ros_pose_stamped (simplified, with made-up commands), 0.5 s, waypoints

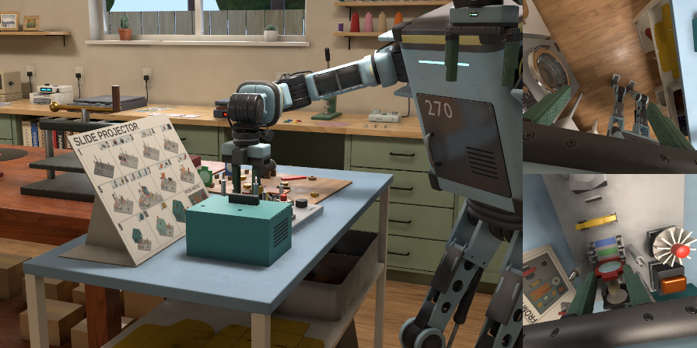R 539 -234 887, 0 0 -100, -63 78 0, 39. L 333 313 1198, 0 0 -100, 15 -99 0, 110. Base. Camera 1175 1206 1282, -42 -88 -22, -90 43 0
right_pose: {position: {x: 0.5387, y: -0.2340, z: 0.8870}, orientation: {x: -0.333, y: 0.943, z: -0.002, w: 0.000}}
right_gripper: {position: 0.0386}
left_pose: {position: {x: 0.3326, y: 0.3133, z: 1.1979}, orientation: {x: 0.997, y: 0.074, z: -0.001, w: 0.001}}
left_gripper: {position: 0.1100}
base: {forward: 0.0000, left: 0.0000, turn_left: 0.000}

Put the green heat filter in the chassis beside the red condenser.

right_pose: {position: {x: 0.5374, y: -0.2591, z: 0.9336}, orientation: {x: -0.332, y: 0.943, z: -0.002, w: 0.001}}
right_gripper: {position: 0.0396}
left_pose: {position: {x: 0.3333, y: 0.3133, z: 1.1976}, orientation: {x: 0.997, y: 0.076, z: -0.002, w: -0.002}}
base: {forward: 0.0001, left: 0.0003, turn_left: 0.000}
